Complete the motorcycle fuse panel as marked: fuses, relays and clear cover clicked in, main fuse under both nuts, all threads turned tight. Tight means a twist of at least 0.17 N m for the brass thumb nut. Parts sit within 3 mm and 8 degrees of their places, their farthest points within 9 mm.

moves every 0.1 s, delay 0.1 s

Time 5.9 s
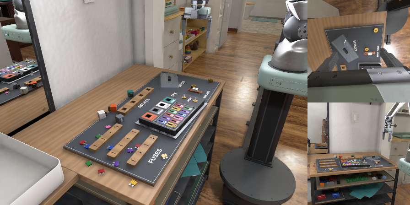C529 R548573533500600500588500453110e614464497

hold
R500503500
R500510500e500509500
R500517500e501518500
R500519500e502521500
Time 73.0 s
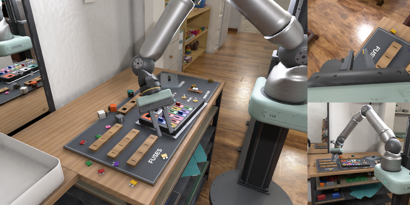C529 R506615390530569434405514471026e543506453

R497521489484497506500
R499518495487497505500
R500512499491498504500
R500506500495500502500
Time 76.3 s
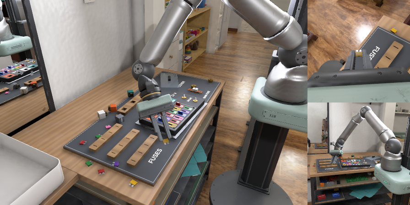C529 R507614393531575442405521477017e546502447

R505489528518505495500
R506494530518505495500
R506497530518505496500e512488489
R506499530518506497500
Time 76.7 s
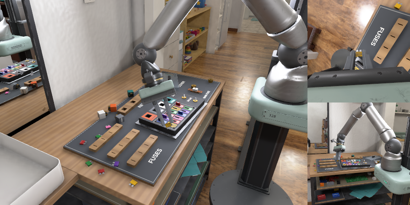C529 R510611406532586461406532492017e552494441

R506500530518506497500
R506501530518506498500
R506501530518506498500
R506500530519506499500
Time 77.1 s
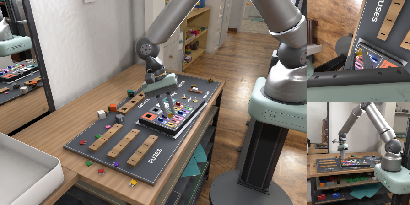C529 R512611420533593483407535511017e556491435

R505500530519507499500
R506500530518507499500
R506500530518507500500
R506500529518506501500
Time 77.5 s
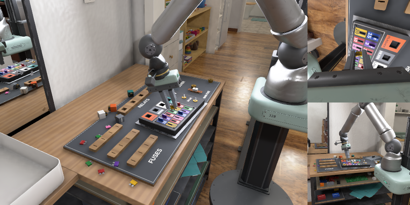C529 R515611433533594506410530531017e558490428

R506501529518506501500
R505503527518506502500e499503486
R504505522518506502500e497506484
R503512516518506503500
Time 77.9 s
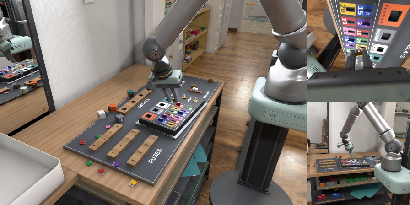C529 R517612445533590528413517546017e558491422

R502517510518506503500
R501516505514505503500
R500511502510503502500
R500506501505501501500
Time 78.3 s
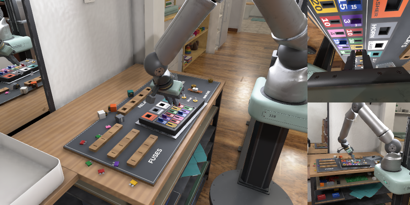C529 R518618448532583545416502555017e554498411

hold
hold
hold
R501502498
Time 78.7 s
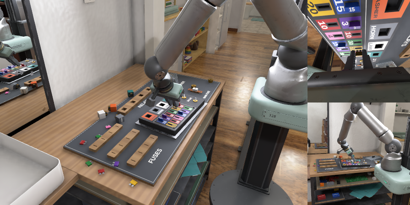C529 R518619448532583546416502554017e554499411

R501504498
R500505499
R500505500
R500507499
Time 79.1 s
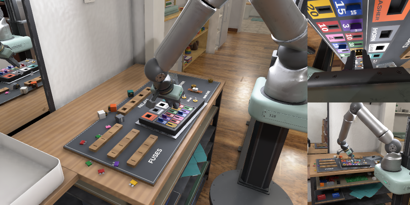C529 R518620447532583546416502554017e553500410

R500509499
R500512499
R500514499
R500513499
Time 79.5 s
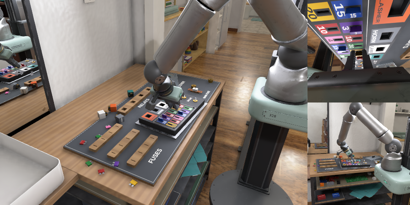C529 R518622447533582547416502555017e552501409

R500510499
R500505499
R500500499
R500499499
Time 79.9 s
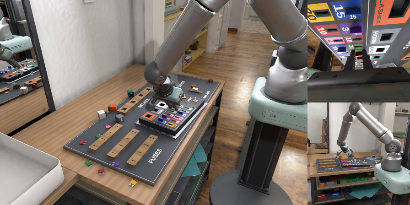C529 R518622447532583546416502554017e553501409

hold
hold
R500499499500500500510
R500499499500500500509
